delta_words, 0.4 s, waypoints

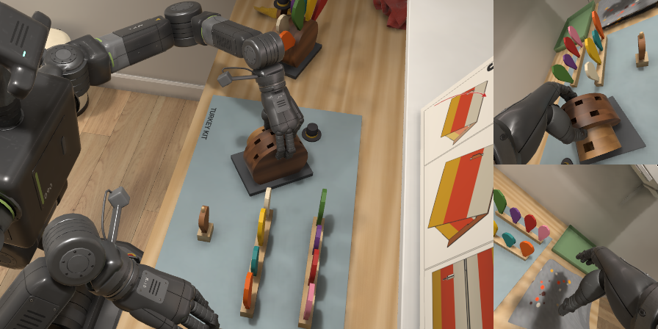R -110 781 327, 0 100 0, 98 0 -19, 96, tips 15 -12 123, 21 106 124, 4 106 125, -13 107 122, -28 104 102. L 69 946 812, 0 100 2, -44 -1 90, 54, tips 12 -9 124, 24 -77 125, 6 -78 125, -10 -43 56, -22 -42 51. Base. Camera 1073, 0 78 62, 100 0 0

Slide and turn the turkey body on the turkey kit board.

R down 1 near 1 tipaway 0 L left 24 up 4 away 2 tipnear 1 ccw 15 close 15t514456489i498516497m500517495r500500500l500500500 B500500500
